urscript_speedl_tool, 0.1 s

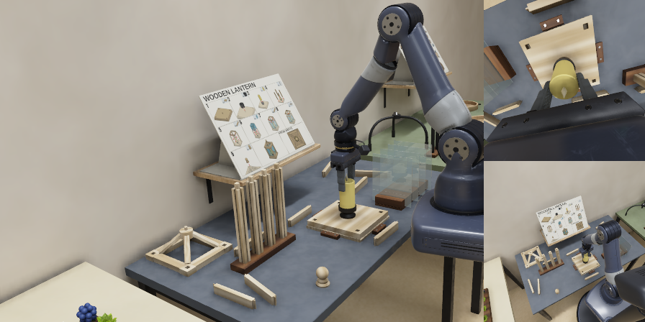R 286 603 1495, 0 100 0, -66 0 -75, 49. Base. Camera 1462, -3 31 95, 100 9 0

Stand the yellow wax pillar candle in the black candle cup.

speedl(in_tool([0.000, 0.000, 0.000, 0.00, 0.00, 0.00]), a=5)
rq_move(112)
set_base([0.000, 0.000, 0.00])
